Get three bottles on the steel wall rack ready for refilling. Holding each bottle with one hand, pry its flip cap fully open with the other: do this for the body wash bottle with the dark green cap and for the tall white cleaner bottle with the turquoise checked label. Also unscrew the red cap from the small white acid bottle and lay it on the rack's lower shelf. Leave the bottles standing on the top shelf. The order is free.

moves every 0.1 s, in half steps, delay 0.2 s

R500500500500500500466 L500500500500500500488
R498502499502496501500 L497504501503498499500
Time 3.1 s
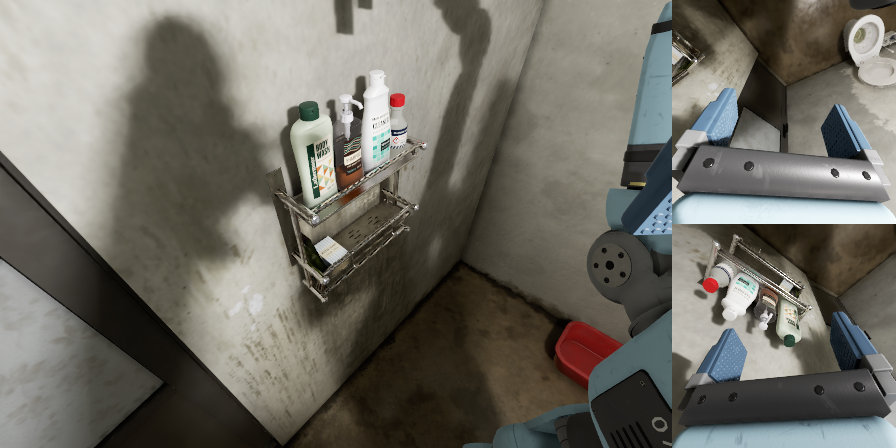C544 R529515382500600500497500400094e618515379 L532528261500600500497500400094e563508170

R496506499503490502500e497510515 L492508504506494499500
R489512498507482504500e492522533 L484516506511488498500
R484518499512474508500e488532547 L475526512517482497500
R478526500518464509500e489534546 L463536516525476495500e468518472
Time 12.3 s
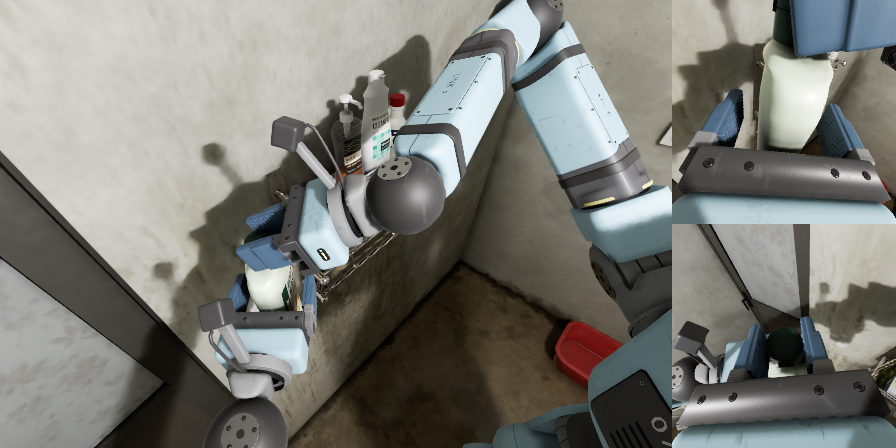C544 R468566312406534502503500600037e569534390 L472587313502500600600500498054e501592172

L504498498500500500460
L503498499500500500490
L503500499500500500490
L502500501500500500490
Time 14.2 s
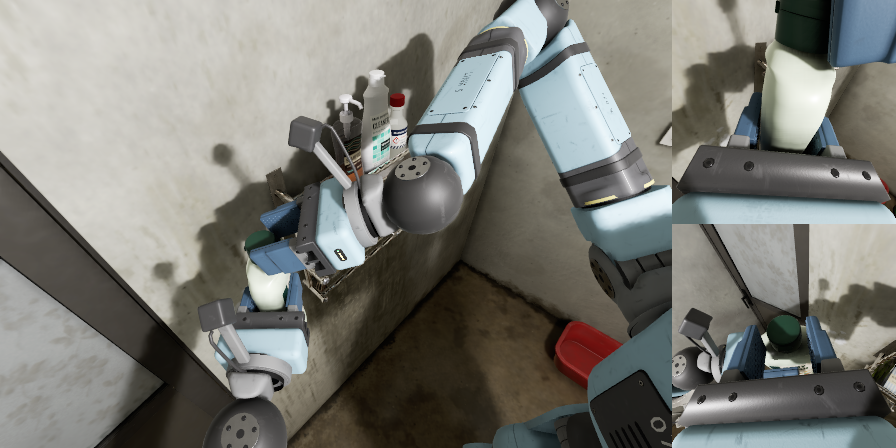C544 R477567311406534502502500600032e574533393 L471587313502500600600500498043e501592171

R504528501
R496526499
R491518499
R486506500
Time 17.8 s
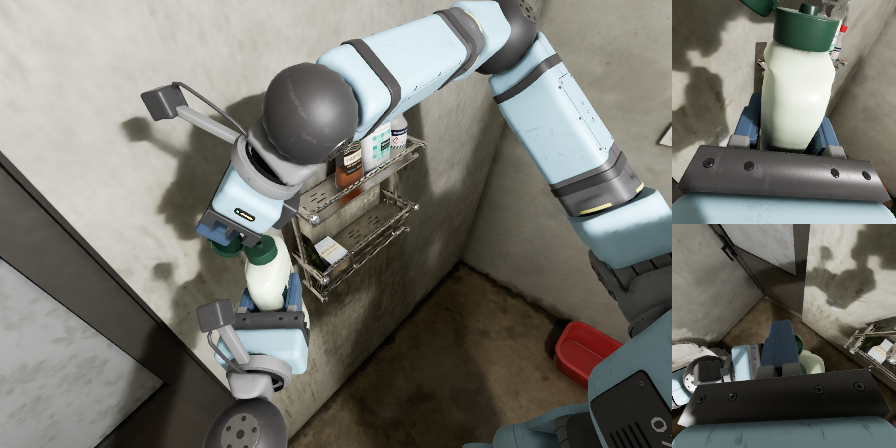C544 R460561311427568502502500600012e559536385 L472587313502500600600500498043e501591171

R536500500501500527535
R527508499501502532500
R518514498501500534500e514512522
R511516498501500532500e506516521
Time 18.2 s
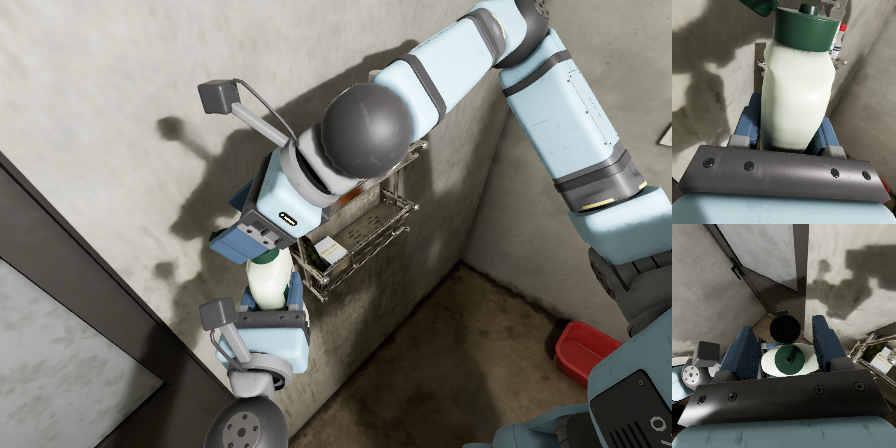C544 R467561312414551503503500600058e565536390 L472587313502500600600500498043e501592171

R506520502501500527500
R503520499501500517500
R504516498499500509500
hold
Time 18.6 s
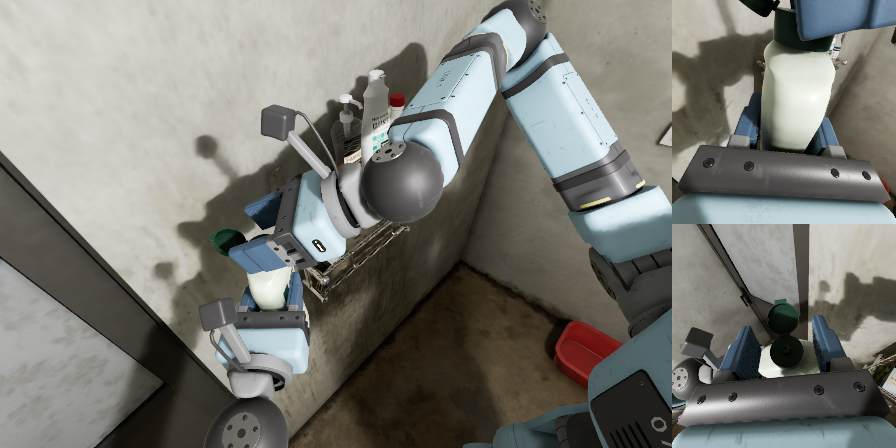C544 R468566312406535503503500600058e566539393 L471588313502500600600500498043e501592171

hold
R500500500
R500500500500500500460
R500500500500500500460
R500500500500500500460
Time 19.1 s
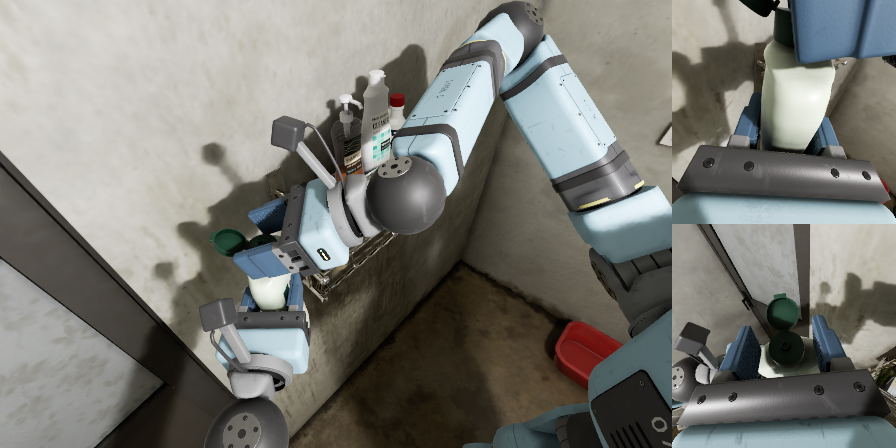C544 R468566311406534502503500600058e566539394 L472587313502500600600500498043e501592171

R502500501500500500460
hold
hold
hold
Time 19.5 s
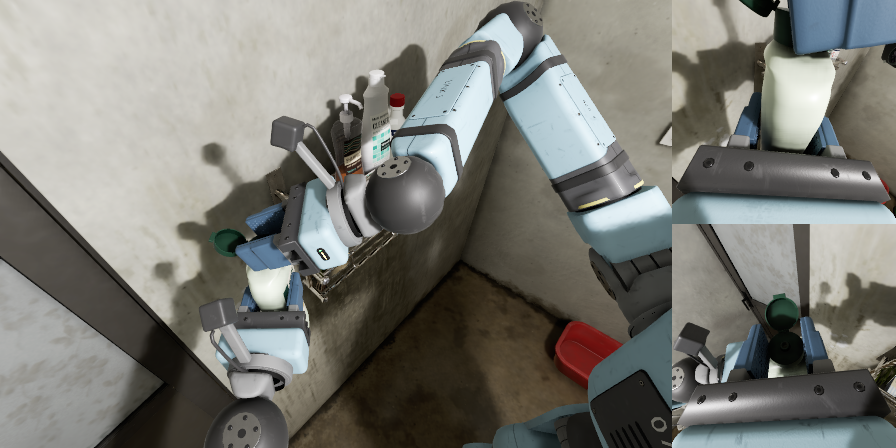C544 R468566312406534503503501600037e566539394 L471588313502500600600500498043e501591171

hold
R501500498
hold
hold
L500500500
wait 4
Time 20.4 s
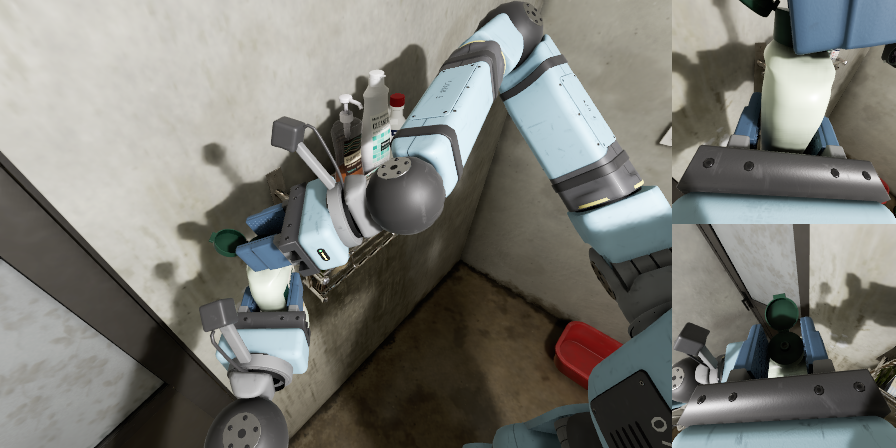C544 R468566312406534503503500600037e566539394 L471588313502500600600500498043e501592171

hold
hold
hold
hold
L500500500500500500516
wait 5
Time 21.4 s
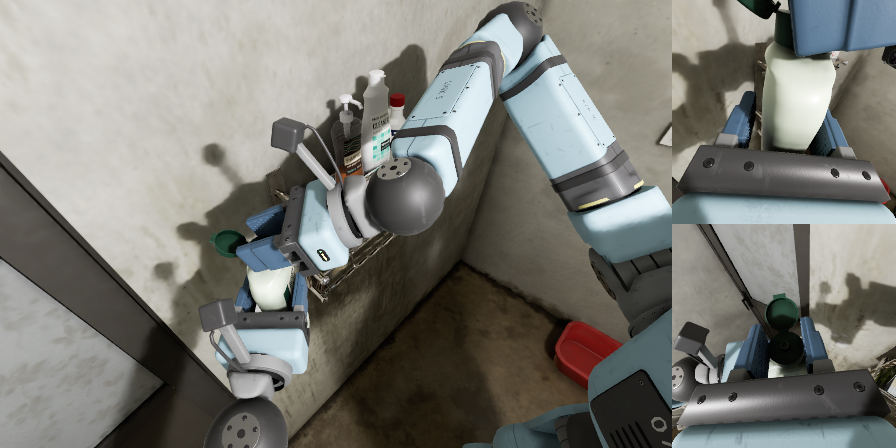C544 R468567311406534502503500600037e566539394 L471588313502500600600500498059e501592172

L503498492500500500523
L503496478
R504494508500502500500 L499496454
R510488521502508501500 L498498427
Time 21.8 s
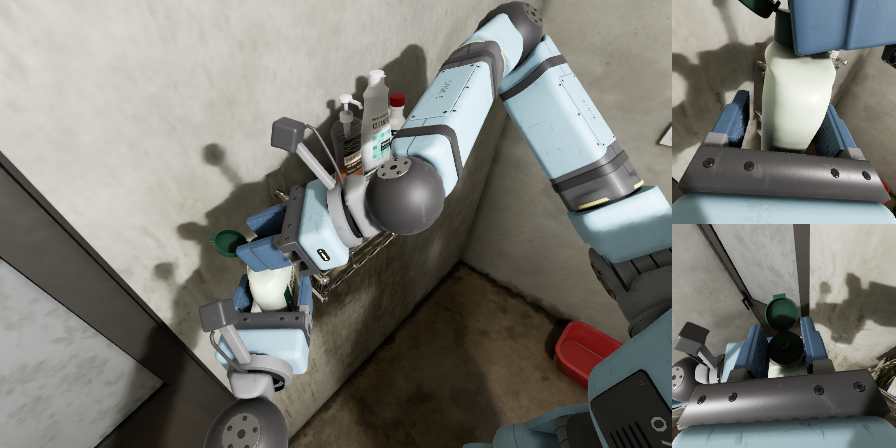C544 R468566312406534502503500600037e566539394 L472588312502500600600500498082e501592169

R520480542502516501500 L499500411
R531468566500526500500e541500522 L500498409
R537460585499532502500e546504528 L502498425
R541458594499534502500e551506529 L502500451
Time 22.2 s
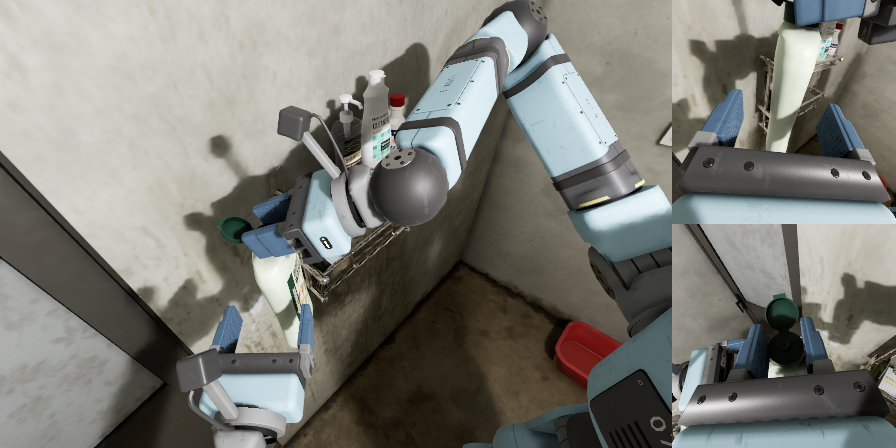C544 R472562321407534514515499599037e572539397 L471587293502500600600500498082e504592153

R541460597499536502500e550508526 L499500476
R539462593501534503500e547510524 L498500492
R539462590501534503500e545508523
R542460593499536502500e543510522
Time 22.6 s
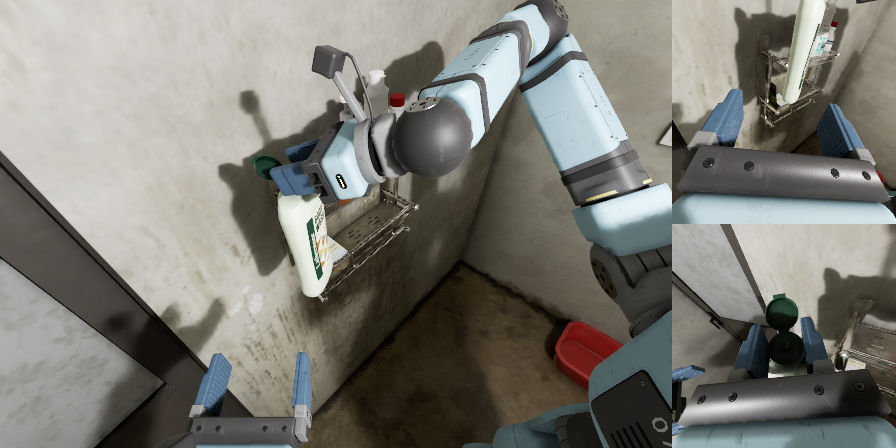C544 R480555339412534535536499593037e583541403 L471587286502500600600500498082e506593146

R542458595499536502500e541514522
R542458595499536504500e537514520
R533464591498532503500e531514515 L500500500
R514474581499526502500e520514513
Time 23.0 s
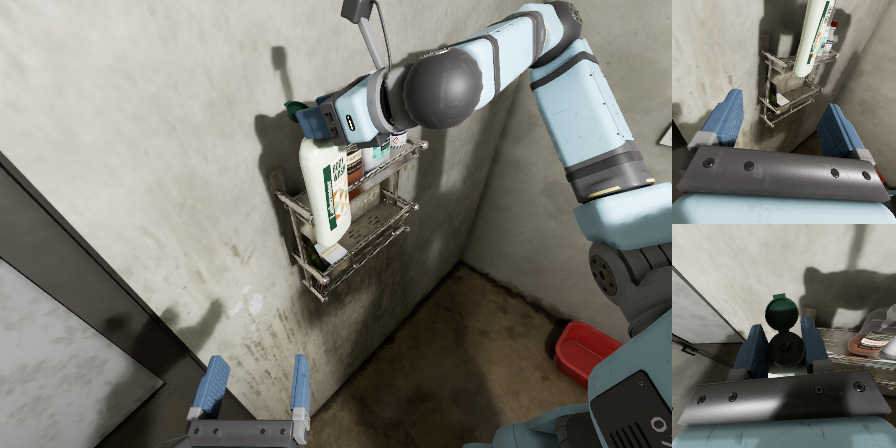C544 R490545363426532559562499578037e592544408 L471587286502500600600500498082e506593146

R489486572500518500500e507516512
R465494568
R453504560500504500500
R454512551
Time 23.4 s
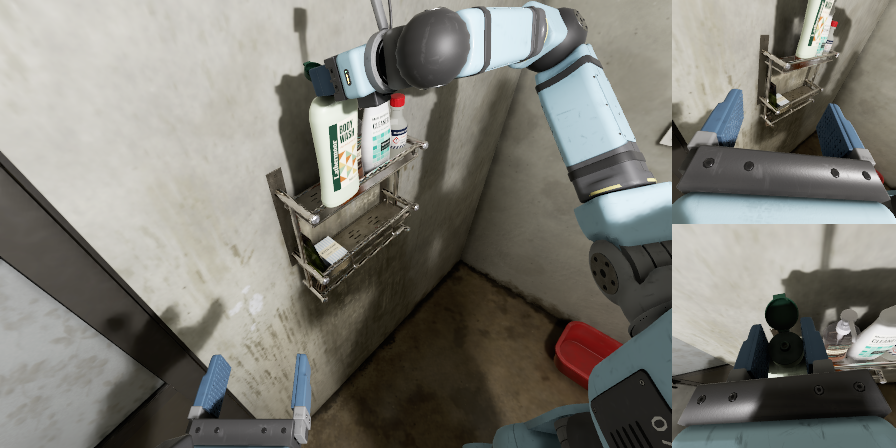C544 R488542380434532568572500569037e594547410 L471587285502500600600500498082e506593146

R466522537
R477534523
R489542512
R496550502
